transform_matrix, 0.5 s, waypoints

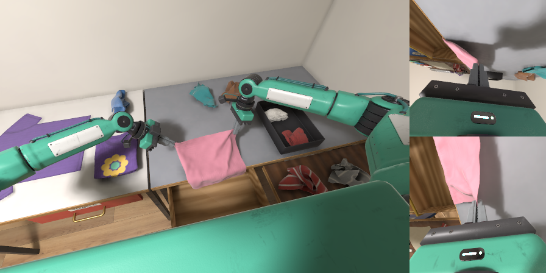R 556 -242 905, -19 20 -96, 98 3 -19, 2. L 549 35 902, -11 -71 -69, 99 -16 0, 2. Base. Head -12 54. Camera 128 -16 1508, 57 -12 -81, -21 -98 0
right matrix: 0.014 0.982 -0.190 0.556 0.979 0.025 0.203 -0.242 0.204 -0.189 -0.961 0.905; gripper: 0.002
left matrix: 0.111 0.987 -0.114 0.549 0.682 -0.159 -0.714 0.035 -0.723 0.002 -0.691 0.902; gripper: 0.002
base: 0.000 0.000 0.000
head: -0.211 0.942

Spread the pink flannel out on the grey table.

right matrix: 0.025 0.972 -0.233 0.586 0.978 0.024 0.205 -0.241 0.205 -0.233 -0.951 0.875; gripper: 0.003
left matrix: 0.078 0.986 -0.150 0.578 0.683 -0.162 -0.712 0.035 -0.726 -0.047 -0.686 0.871; gripper: 0.003
